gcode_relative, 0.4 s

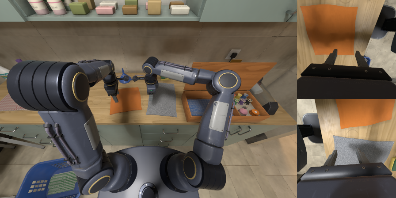R 467 -11 141, -1 0 -100, 100 9 -1, 61. L 457 210 138, -1 0 -100, -100 -10 1, 58. Base. Head 0 53. Camera 48 0 651, 60 0 -80, 0 -100 0

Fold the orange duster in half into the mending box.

T1 G91 G1 X50.9 Y68.4 Z-18.3 A0.1 B0.0 C3.5 S60.8
T2 G91 G1 X42.9 Y52.3 Z-26.5 A-0.1 B0.1 C3.7 S58.4
